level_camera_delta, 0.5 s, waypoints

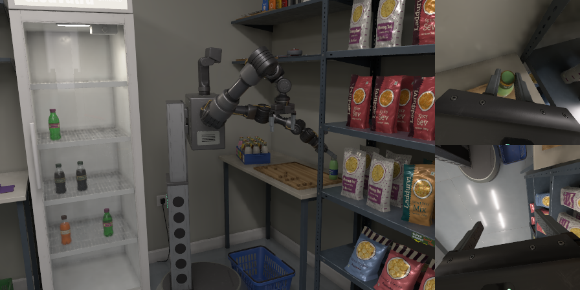R 312 297 1872, -1 100 0, 91 1 42, 110. L 705 545 2309, 78 62 -11, -14 0 -99, 29. Base. Camera 1499, 0 20 98, 100 2 0

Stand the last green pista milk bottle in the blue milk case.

R499499500500500500500 L474429547499497499490 B500500500
